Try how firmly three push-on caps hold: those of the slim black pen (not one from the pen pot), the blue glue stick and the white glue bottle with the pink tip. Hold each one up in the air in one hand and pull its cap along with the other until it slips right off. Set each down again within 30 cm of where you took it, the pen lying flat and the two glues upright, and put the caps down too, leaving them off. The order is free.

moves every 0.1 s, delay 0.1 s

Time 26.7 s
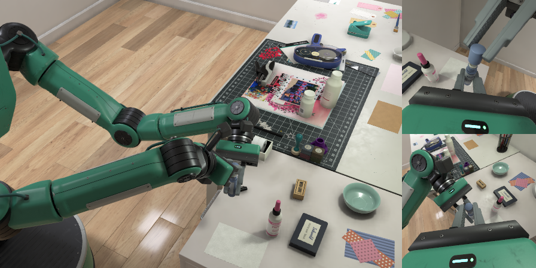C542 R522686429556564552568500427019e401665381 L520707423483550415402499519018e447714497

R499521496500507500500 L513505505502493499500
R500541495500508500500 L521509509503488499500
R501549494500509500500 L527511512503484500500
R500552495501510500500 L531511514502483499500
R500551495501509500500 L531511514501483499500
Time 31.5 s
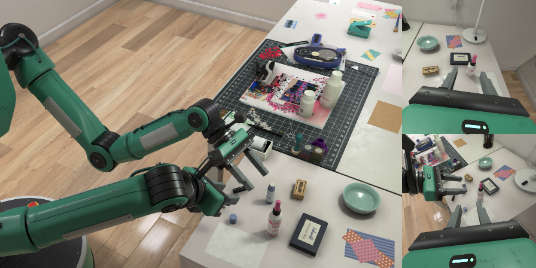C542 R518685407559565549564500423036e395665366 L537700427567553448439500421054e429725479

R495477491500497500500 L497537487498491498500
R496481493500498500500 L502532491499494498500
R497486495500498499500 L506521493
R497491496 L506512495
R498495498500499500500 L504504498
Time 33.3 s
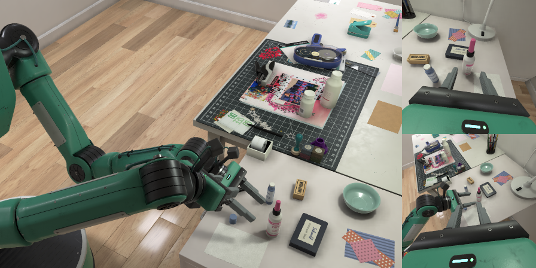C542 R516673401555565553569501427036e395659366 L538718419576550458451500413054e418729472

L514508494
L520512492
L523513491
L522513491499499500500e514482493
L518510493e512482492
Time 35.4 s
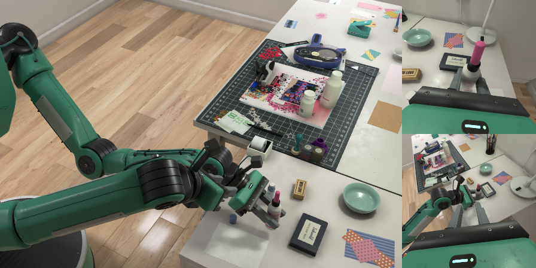C542 R515673401556564552568500427032e394659364 L551718411574551456449500414031e427717467

L463486483501519502500
L462489482500520501500
L462488482499520500500
L463489483499519499500
L467490485498518499500
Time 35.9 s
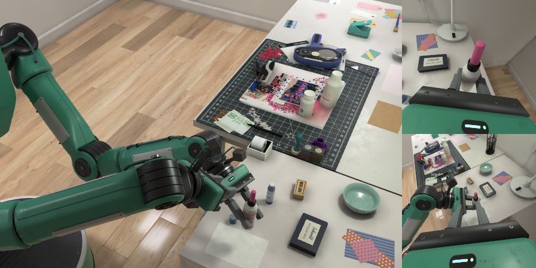C542 R515673401556564552568500427032e394659364 L531708402554554435423500436031e424720467

L472491487498515499500
L479493491498511499500
L485495494498507499500
L491496497499504499500
L495498499
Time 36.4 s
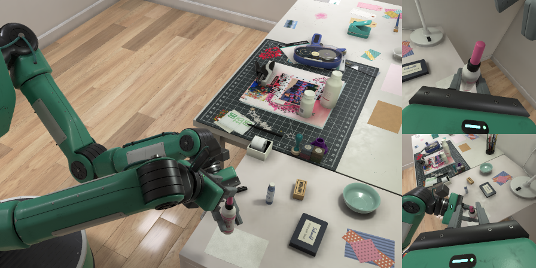C542 R515673401556564552568500427032e394659364 L519704397539551423411500455031e422722467

L497498500500501500500
hold
hold
hold
R500507502
R501516504
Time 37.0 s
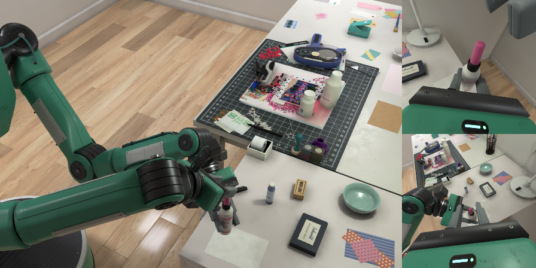C542 R515673401556564552568500427032e394659364 L517704396537550422409500458031e421722466

R501521504500499500500
R501520502
R500515501
R498511501
hold
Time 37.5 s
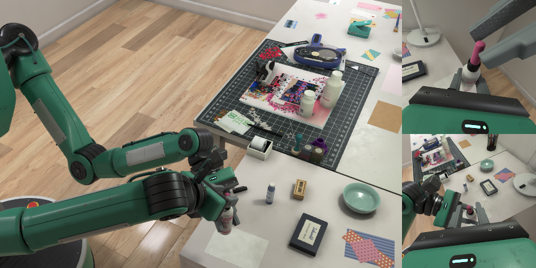C542 R517682402556564553569500427032e394664366 L517704396537550422409500458031e421722466

L499499500
hold
R499499501
hold
R498499501500500500468
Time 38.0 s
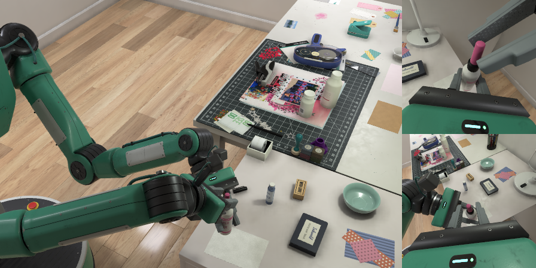C542 R517684402556564553569500427032e394665365 L517704396537550422409500458031e421722466

R498499500
hold
hold
R499497501
R498489501
R498479501
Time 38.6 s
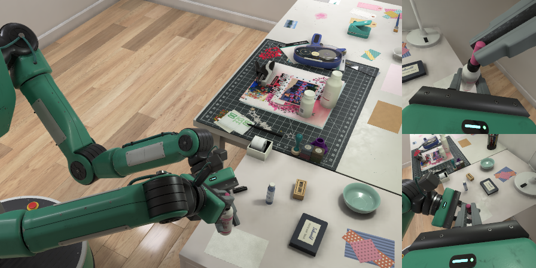C542 R517684402556564553569500427011e394665365 L517704396537550422409500458031e421722466

R498470501
R499475500499501500500 L500499501
R501490498499505500500 L507502504500496501500
R503510496499509501500 L516504508501491501500
R505532493499512501500 L525508512503487501500e508496504
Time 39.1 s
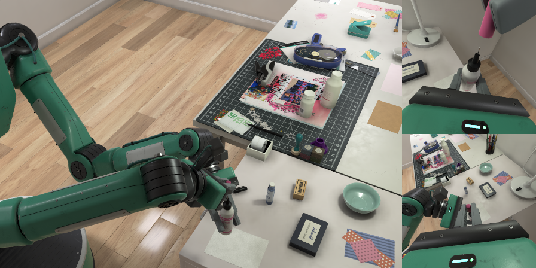C542 R517674402557565550567500425011e395659366 L518704396538551422410500456031e422722467

R507547493499515501500 L532510516503483501500e510495504
R507555492500516501500 L535511518502481501500e509494503
R507554492500516500500 L535510518501481500500
R507553492500516499500 L536510518500480499500
R506553493500516498500 L535511518499480499500
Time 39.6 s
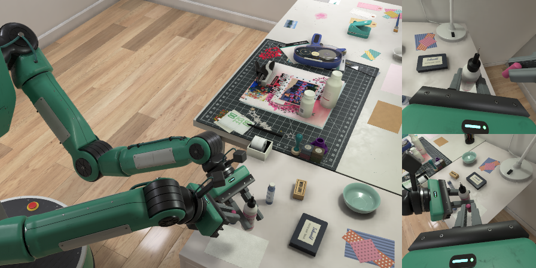C542 R520695398566566536548500412011e393669363 L533710403555554436424500435031e425720468

R505551494500514498500 L534512518498481498500
R504548495500511498500 L531515517497483497500
R503541497500507499500 L522522512498488497500
R501534498500504499500 L512526507499493498500
R499523498 L504523504
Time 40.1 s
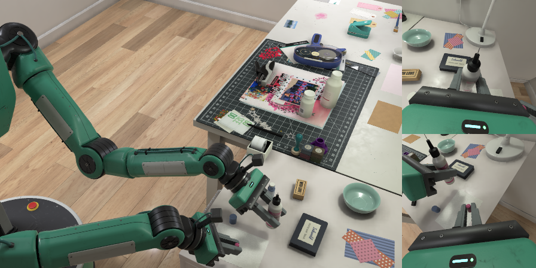C542 R524722395574565519525499403011e392680366 L551717411574551455449499414031e428717468

R498515500500501500500 L500516502
R498507501 L498507500
hold
L499498500
hold
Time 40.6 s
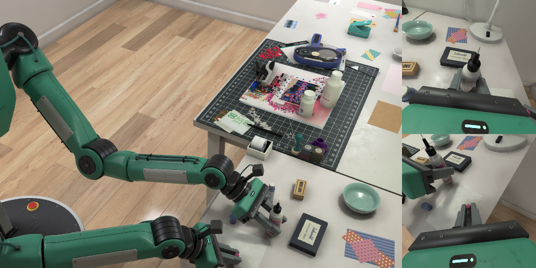C542 R524732394575564517522499403011e392684368 L553727412576550458452499412031e427719469

hold
hold
R498497500
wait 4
R498501501501500500500 L499499500500499499500
R498503501 L498500500
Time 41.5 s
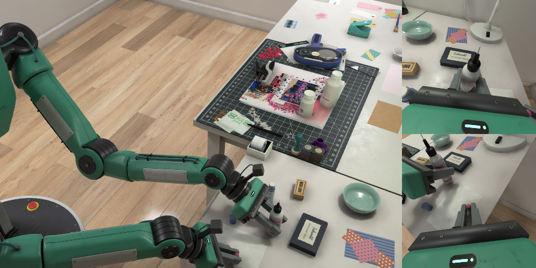C542 R524731394575564517522499403011e392684368 L553726412576550458452499412031e427719469

R498504501 L498501500
R499504501
R498499501 L499498501
hold
R499499500 L499499500
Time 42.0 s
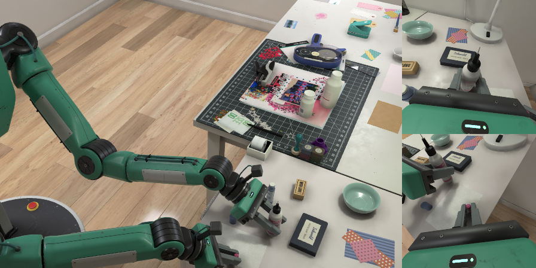C542 R524733395575564517522500403011e392685368 L553727412576549459453500412031e426719468

hold
hold
hold
R498499500500500500524 L499499500500500500524
hold
hold
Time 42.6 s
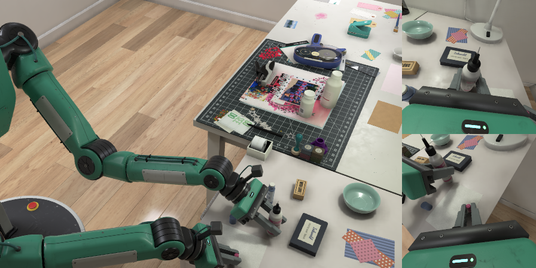C542 R524733395575564517523500403019e392685368 L553727412576550459453500412035e426719468

L499498501
R499495501 L497497502
R498487501 L489492505
R497477500 L480486509
R493467499 L471477513
